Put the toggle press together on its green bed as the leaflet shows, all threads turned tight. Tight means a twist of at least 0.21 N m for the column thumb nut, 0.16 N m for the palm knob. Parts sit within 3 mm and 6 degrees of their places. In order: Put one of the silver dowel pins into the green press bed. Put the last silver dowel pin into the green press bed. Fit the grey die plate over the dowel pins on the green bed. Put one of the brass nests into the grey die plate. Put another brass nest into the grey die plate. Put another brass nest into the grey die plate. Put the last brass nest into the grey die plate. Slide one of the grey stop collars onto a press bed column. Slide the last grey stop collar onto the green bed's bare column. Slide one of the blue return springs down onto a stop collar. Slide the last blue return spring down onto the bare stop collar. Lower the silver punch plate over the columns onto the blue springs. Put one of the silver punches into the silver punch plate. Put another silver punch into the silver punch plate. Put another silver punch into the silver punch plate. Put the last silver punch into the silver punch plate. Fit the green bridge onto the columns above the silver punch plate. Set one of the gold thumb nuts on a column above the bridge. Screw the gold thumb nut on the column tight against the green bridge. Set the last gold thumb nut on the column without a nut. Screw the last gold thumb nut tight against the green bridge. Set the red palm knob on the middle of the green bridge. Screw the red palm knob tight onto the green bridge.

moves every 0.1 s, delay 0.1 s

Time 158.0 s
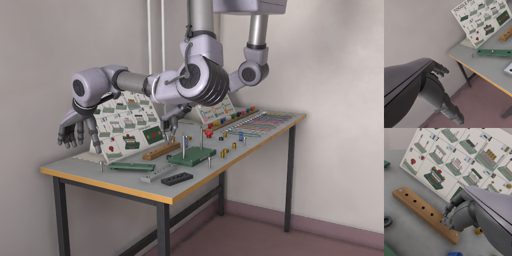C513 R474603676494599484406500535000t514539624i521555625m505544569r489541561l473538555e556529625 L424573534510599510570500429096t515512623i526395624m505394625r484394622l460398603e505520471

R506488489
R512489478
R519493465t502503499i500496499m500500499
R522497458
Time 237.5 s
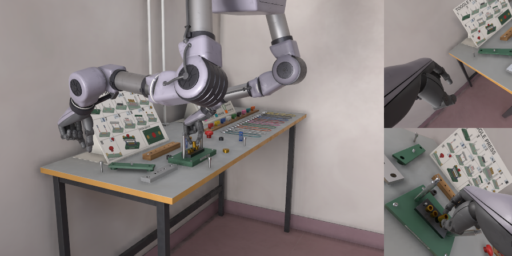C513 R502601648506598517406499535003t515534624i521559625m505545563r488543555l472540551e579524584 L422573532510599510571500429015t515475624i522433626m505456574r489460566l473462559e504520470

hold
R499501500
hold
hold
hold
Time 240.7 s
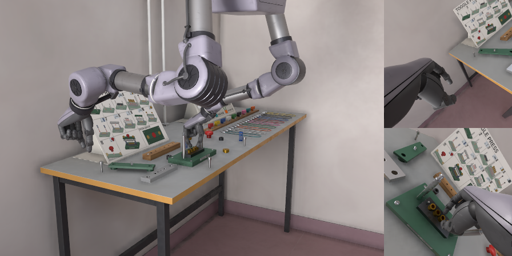C513 R502603648506598517406500535008t515531624i522562625m505545563r488543556l472540551e578524585 L422573532510599510571500429015t515475624i522433626m505456574r489460566l473462559e504520470

R488493501494491499500m500499509r500500506l501498506
R483496501492487499500r500499506l500499505
R481499500490485499500m500501504
R481501501490484499500m500500502r500498504l500500502
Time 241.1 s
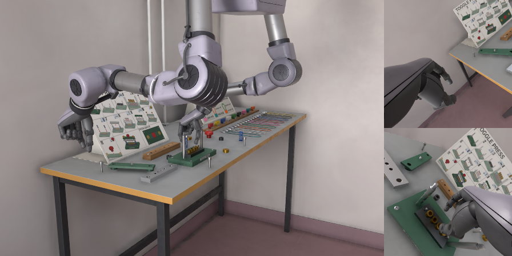C513 R496600648505600509402503521019t515523624i523570625m505543572r489541563l473538558e577526590 L422573532510599510571500429015t515475624i522433626m505456574r489460566l473462559e504520470

R481501501490485499500m500500502
R481502501489484499500r500500501l500500501
R482503501489484499500
R482504501490485499500
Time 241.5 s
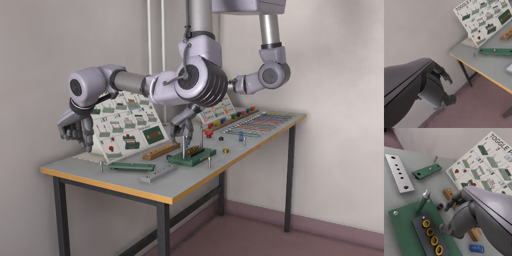C513 R488601647506600495400506497019t515522624i523570625m505543574r489540566l473538559e570529602 L422573532510599510571500429015t515475624i522433626m505456574r489460566l473462559e504520470

R483504501490485499500
R483505501489485499500
R482506502490485499500
R481508501490484499500
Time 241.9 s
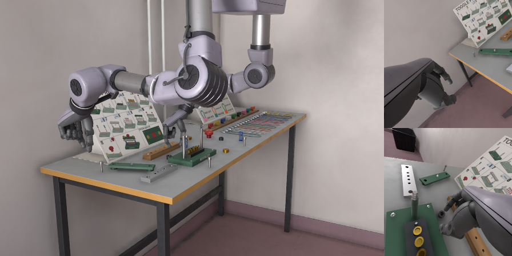C513 R481603647510598482404505474019t515522624i523570625m505543574r489540566l473538559e560530615 L422573532510599510571500429015t515475624i522433626m505456574r489460566l473462559e504520470

R482509500490485499500
R486511501491487499500
R491512501493490499500
R496508500496494500500
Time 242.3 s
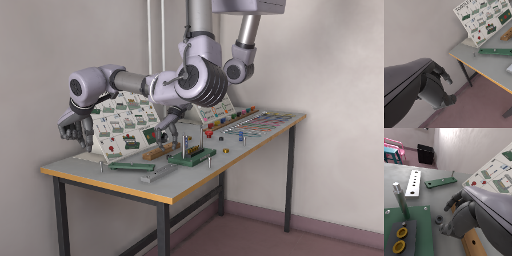C513 R475607647516595472411501454019t515522624i523570625m505543574r489540566l473538559e543527626 L422573532510599510571500430015t515475624i522433626m505456574r489460566l473462559e504520470

hold
hold
hold
R501506497
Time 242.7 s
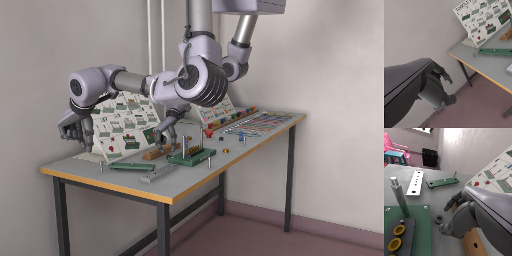C513 R474609647517594470413500451019t515522624i523570625m505543574r489540566l473538559e537525629 L422573532510599510571500429015t515475624i522433626m505456574r489460566l473462559e504520470

R504512493
R504512493
R503510495
R501506499
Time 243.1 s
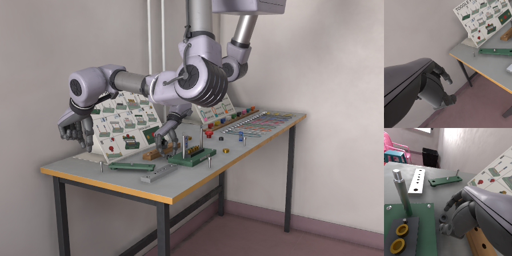C513 R475613645517594470413500451019t515522624i523570625m505543574r489540566l473538559e537525628 L422573532510599510571500429015t515475624i522433626m505456574r489460566l473462559e504520470

R500504500
hold
hold
hold
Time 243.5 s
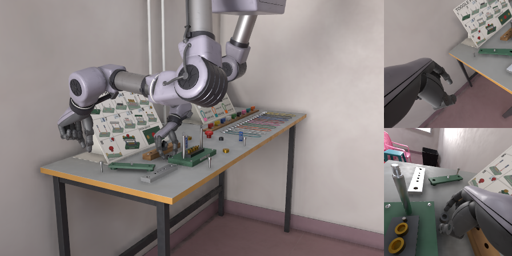C513 R475614645517594470413500451019t516522624i523570625m505543574r489540566l473538559e536525629 L422573532510599510571500429015t515475624i522433626m505456574r489460566l473462559e504520470

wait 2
R501501499t499502500i500497500
Rt499506500i499494500
Rt499509500i499496500
R501501498t499504500i499495500
Rt499505500i499495500
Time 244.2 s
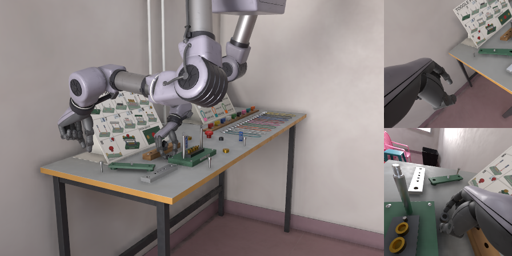C513 R475614645517594470413500451014t516525624i522566626m505543574r489540566l473538559e536525628 L422573532510599510571500429015t515475624i522433626m505456574r489460566l473462559e504520470

Rt500504500
hold
Rt500503499i500497499
Rt500507498i499493498m500500498r500500498l500500498
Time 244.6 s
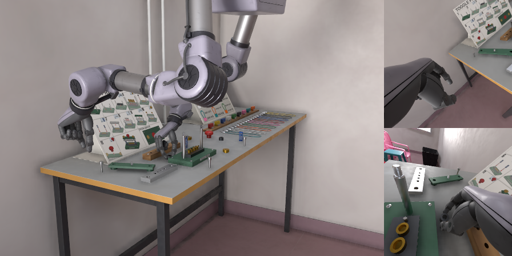C513 R476614645517594471413500451010t515528625i522562626m505543574r489540566l473538559e536525628 L422573532510599510571500429015t515475624i522433626m505456574r489460566l473462559e504520470

Rt500509497i499491497m500500497r500500497
R500501499m500500497l500500497
Rm500500497r500500497
Rt501509498m500500497r500500497l500500498
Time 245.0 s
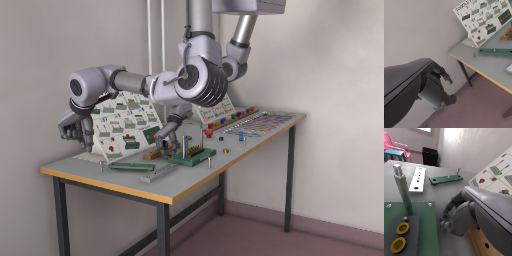C513 R476614644517594470413500451008t515529624i522560625m505543571r489540563l473538557e536525628 L422573532510599510571500429015t515475624i522433626m505456574r489460566l473462559e504520470

Rm500500497l500500498
Rm500500497r500500497l500500498
hold
Rm500500497r500501497l500501498
R500498499
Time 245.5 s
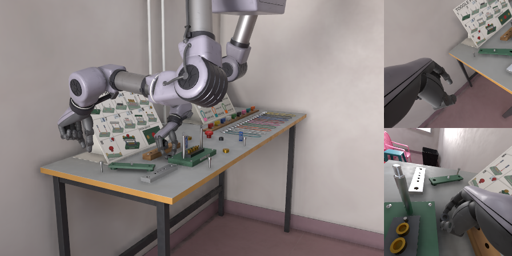C513 R476614644517594470413500451008t515529624i522560625m505544567r489540559l473538554e536525628 L422573532510599510571500429015t515475624i522433626m505456574r489460566l473462559e504520470

R500496499m500500497r500501498l500501498
R500494500t501507498i499494498m500501498r500501499
R501491501500501500500t501505499i500496499m500501499r500501500l500501499
R501485501500506500500t501504499i500497499m500500502r500500502l500500501
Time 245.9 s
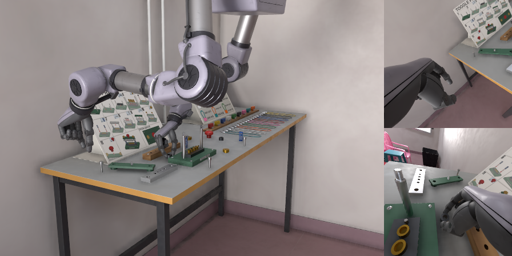C513 R475613644517594470413500451008t515529624i522560625m505544564r488541556l473539552e537526628 L422573532510599510571500429015t515475624i522433626m505456574r489460566l473462559e504520470

R502479500500511500500m500500503r500500503l500500502
R503476498500516500500
R504474497500518500500t501505499i500495498m500500502
R505474497499519500500t501506499i499494498
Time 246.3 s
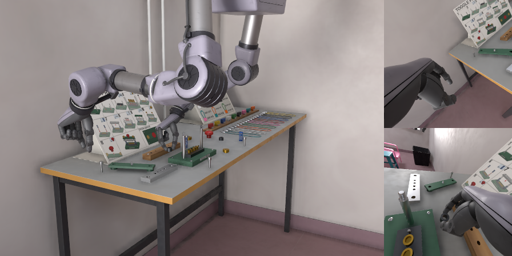C513 R476605644512594469407500464009t515529624i522561625m505544566r488542559l473539554e548528623 L422573532510599510571500429015t515475624i522433626m505456574r489460566l473462559e504520469

R505475496499519500500t501507499i499493498m500500499r500500499
R507476495500519500500t501508498l500500499
R508478493500519500500t501509498i499492498m500500497r500501498l500501498
R510480493500519500500r500501498
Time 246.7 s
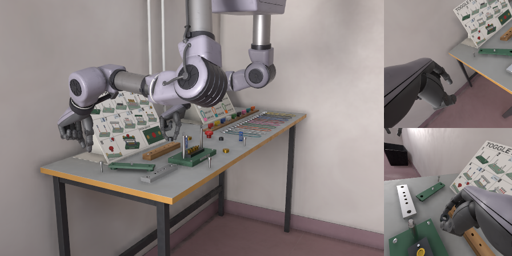C513 R478593643503594466400500491008t515529624i522560625m505544566r488542559l473539554e562530615 L422573532510599510571500429015t515475624i522433626m505456574r489460566l473462559e504520469

R511480492500520500500t502508498m500501498r500501498l500501498
R514482490500519500500m500501498
R515484488500519500500
R517485486500519500500
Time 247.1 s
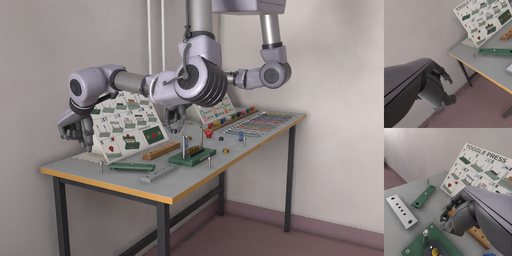C513 R483585639494594467402501520008t515530624i522560626m505545564r488543556l472540551e573528604 L422573532510599510571500429015t515475624i522433626m505456574r489460566l473462559e504520469

R518486485500518501500
R517492486500516500500
R515499489500513500500
R508505494500507500500
